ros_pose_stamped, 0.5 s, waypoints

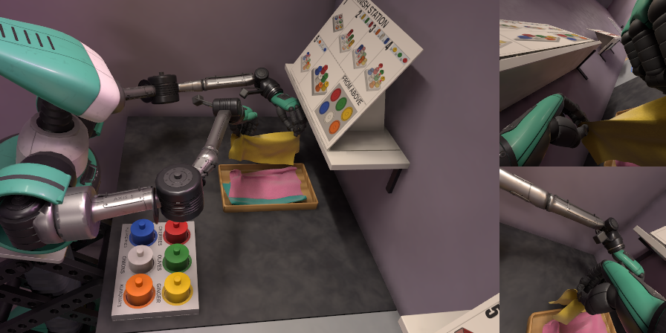R 536 255 942, 9 16 -98, 48 86 18, 0, tips 15 47 121, 20 58 125, 4 59 124, -13 55 122, -28 57 109. L 723 266 941, 33 -48 -81, -44 68 -59, 0, tips 15 -45 122, 21 -56 126, 4 -56 124, -13 -52 121, -27 -54 109. Base. Camera 390 -809 1694, 14 76 -64, 99 -10 10
right_pose: {position: {x: 0.5360, y: 0.2551, z: 0.9416}, orientation: {x: 0.249, y: 0.964, z: 0.086, w: 0.022}}
right_gripper: {position: 0.0000}
right_thumb: {thumb_x: 0.0155, thumb_y: 0.0466, thumb_z: 0.1207}
right_index: {index_x: 0.0203, index_y: 0.0577, index_z: 0.1245}
right_middle: {middle_x: 0.0038, middle_y: 0.0588, middle_z: 0.1238}
right_ring: {ring_x: -0.0127, ring_y: 0.0552, ring_z: 0.1219}
right_little: {little_x: -0.0280, little_y: 0.0569, little_z: 0.1093}
left_pose: {position: {x: 0.7227, y: 0.2659, z: 0.9412}, orientation: {x: -0.275, y: 0.910, z: -0.294, w: 0.095}}
left_gripper: {position: 0.0000}
left_thumb: {thumb_x: 0.0145, thumb_y: -0.0449, thumb_z: 0.1218}
left_index: {index_x: 0.0207, index_y: -0.0562, index_z: 0.1256}
left_middle: {middle_x: 0.0042, middle_y: -0.0557, middle_z: 0.1242}
left_ring: {ring_x: -0.0127, ring_y: -0.0516, ring_z: 0.1215}
left_little: {little_x: -0.0272, little_y: -0.0536, little_z: 0.1093}
base: {forward: 0.0000, left: 0.0000, turn_left: 0.000}

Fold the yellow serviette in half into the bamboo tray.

right_pose: {position: {x: 0.5307, y: 0.2307, z: 0.9415}, orientation: {x: 0.233, y: 0.970, z: 0.070, w: 0.013}}
right_thumb: {thumb_x: 0.0169, thumb_y: 0.0556, thumb_z: 0.1169}
right_index: {index_x: 0.0199, index_y: 0.0481, index_z: 0.1210}
right_middle: {middle_x: 0.0039, middle_y: 0.0557, middle_z: 0.1227}
right_ring: {ring_x: -0.0127, ring_y: 0.0548, ring_z: 0.1217}
right_little: {little_x: -0.0280, little_y: 0.0569, little_z: 0.1094}
left_pose: {position: {x: 0.7241, y: 0.2452, z: 0.9401}, orientation: {x: -0.269, y: 0.909, z: -0.302, w: 0.098}}
left_thumb: {thumb_x: 0.0171, thumb_y: -0.0587, thumb_z: 0.1158}
left_index: {index_x: 0.0206, index_y: -0.0435, index_z: 0.1206}
left_middle: {middle_x: 0.0047, middle_y: -0.0531, middle_z: 0.1223}
left_ring: {ring_x: -0.0127, ring_y: -0.0522, ring_z: 0.1215}
left_little: {little_x: -0.0271, little_y: -0.0536, little_z: 0.1093}
base: {forward: 0.0002, left: 0.0000, turn_left: 0.000}
